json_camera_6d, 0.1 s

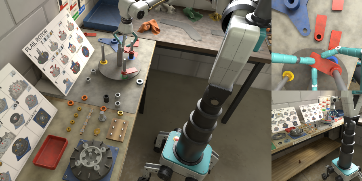R -73 -237 1261, -11 66 74, 82 48 -30, 25, tips 0 -11 159, 23 5 165, -22 5 165. Base. Camera 1624, 5 -68 -73
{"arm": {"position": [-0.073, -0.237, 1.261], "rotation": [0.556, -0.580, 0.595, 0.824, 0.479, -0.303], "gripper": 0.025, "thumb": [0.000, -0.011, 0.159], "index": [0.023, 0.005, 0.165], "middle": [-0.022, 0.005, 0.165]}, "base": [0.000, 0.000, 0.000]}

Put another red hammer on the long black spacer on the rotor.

{"arm": {"position": [-0.072, -0.233, 1.265], "rotation": [0.556, -0.580, 0.595, 0.824, 0.480, -0.302], "gripper": 0.010, "thumb": [0.000, -0.011, 0.159], "index": [0.005, 0.002, 0.157], "middle": [-0.005, 0.002, 0.157]}, "base": [0.000, 0.000, 0.000]}
